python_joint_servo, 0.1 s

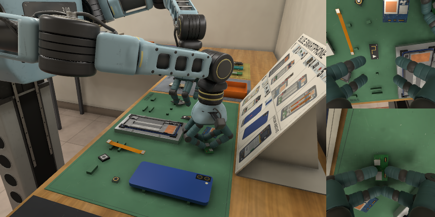R joints 86 5 -101 54 -87 78 24, 566 -24 -4, 1 0 -100, -90 -43 -1, 10, tips 19 -12 109, 19 14 109, -19 7 108, -19 -6 108. L joints 110 27 -118 96 -73 71 -37, 480 95 65, 0 0 -100, -15 -99 0, 44, tips 19 30 114, 19 -30 114, -19 -30 114, -19 30 114. Torso joints 655. Base. Camera 619 -554 349, -28 86 -42, 95 32 2
right.servo_j([1.506, 0.086, -1.770, 0.946, -1.511, 1.359, 0.411])
right.gripper.move(0.010)
right.move_thumb(0.019, -0.012, 0.109)
right.move_index(0.019, 0.014, 0.109)
right.move_middle(-0.019, 0.007, 0.108)
right.move_ring(-0.019, -0.006, 0.108)
left.servo_j([1.926, 0.464, -2.053, 1.668, -1.273, 1.240, -0.644])
left.gripper.move(0.044)
left.move_thumb(0.019, 0.030, 0.114)
left.move_index(0.019, -0.030, 0.114)
left.move_middle(-0.019, -0.030, 0.114)
left.move_ring(-0.019, 0.030, 0.114)
torso.move(0.655)
base.move(0.000, 0.000, 0.000)

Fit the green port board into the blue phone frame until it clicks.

right.servo_j([1.526, 0.095, -1.760, 0.963, -1.503, 1.378, 0.417])
right.gripper.move(0.000)
right.move_thumb(0.019, -0.009, 0.108)
right.move_index(0.019, 0.010, 0.107)
right.move_middle(-0.019, 0.005, 0.107)
right.move_ring(-0.019, -0.004, 0.107)
left.servo_j([1.926, 0.465, -2.053, 1.670, -1.273, 1.239, -0.642])
left.gripper.move(0.045)
